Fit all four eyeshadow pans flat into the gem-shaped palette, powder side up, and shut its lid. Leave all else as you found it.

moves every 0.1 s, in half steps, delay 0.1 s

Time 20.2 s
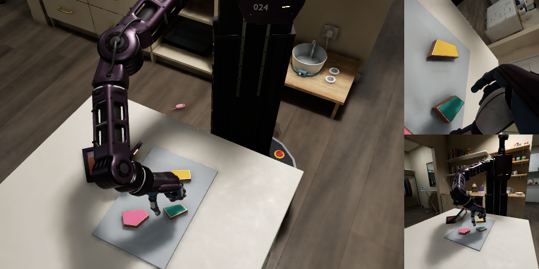C550 R481698362519595476578500563042t513502604i513577605m505537562r491533556l482533549e456628415

R512528508
R512534508t500501500i500499500
R508530506t500505500i500494500m500500499r500500499l500500499
R505524502t500499500i500499500m500499500r500501500l500499500
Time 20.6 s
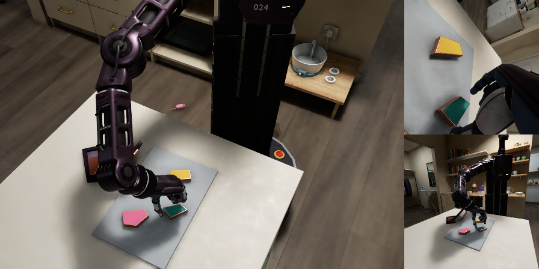C550 R482702363519595476578500563037t513505604i513572605m505537562r491533556l482533550e458630415

R504520502t500504500i500494500m500500499r500500499l500500499
Rt500499500i500502500m500500501r500500501l500500501
Rt500501500
hold
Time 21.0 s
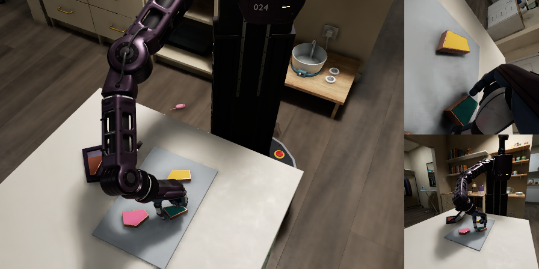C550 R483707363519595476578500562033t513507604i513569605m505537562r491534555l482533550e461633414

hold
Rr500500499
hold
Rt500505500i500495500
hold
Rt500505500i500495500
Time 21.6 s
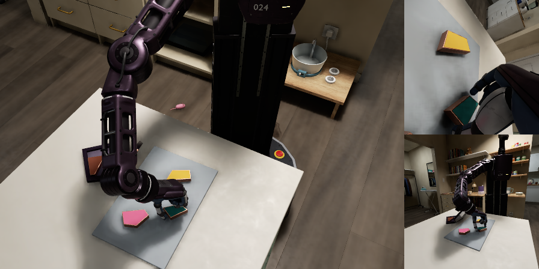C550 R483707363519595476578500562033t513508604i513571605m505537563r491534555l482533551e461633415

Rt500504500i500495500
Rt500504500i500495500
Rt500504500i500495500
Rt500502500i500498500l500500499
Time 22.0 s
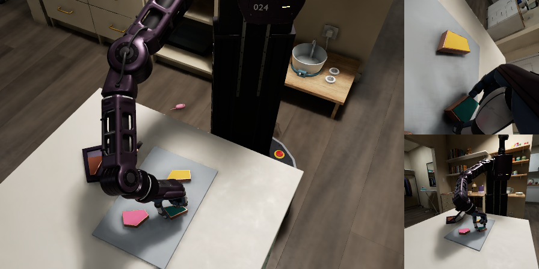C550 R483707363519595476578500562025t513513605i513565605m505537563r491533555l482533551e461633415

Rt500506499i500494499m500500498r500501498l501500498
R500486504500506500500m500500497r500500497
R498462505500518500500t500508499i501492499l501500498
R491438511500532500500m500500497r500500498l500500498
R486426522500542500500m500500497r500500498l500500498
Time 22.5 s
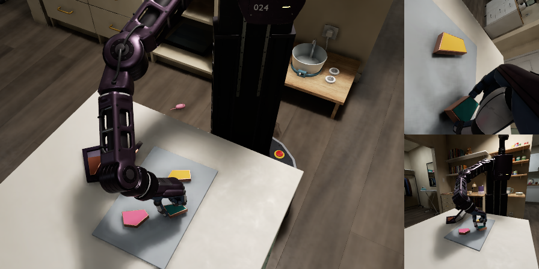C550 R483704363518595475581500558024t513514604i512564605m505537560r492534553l482533548e457631417

R480424530500548500500r500500498l500500498e416442570
R476428533500550500500
R474432534501552498500m500500498r500501498l500501498
R471436535501552498500
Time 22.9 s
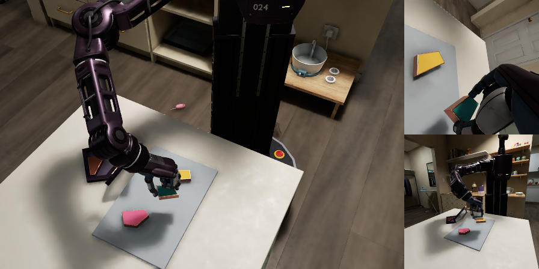C550 R478689368508595470595501530024t513514604i513564605m505537557r492533551l482533546e440620430

R471442535501552498500
R469448534500550500500
R467454534500550500500
R464460532500550500500
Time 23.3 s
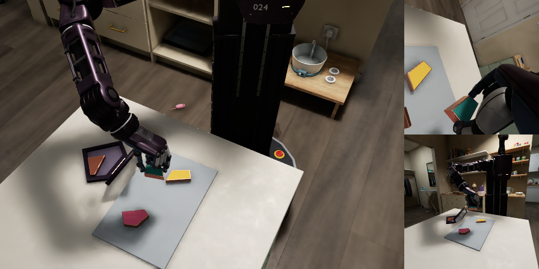C550 R471678375497595469600501494024t513514604i513564605m505537556r492534549l482534545e431612446

R462470531501552498500
R460478530501552498500
R460486530500550500500
R458494530500550500500
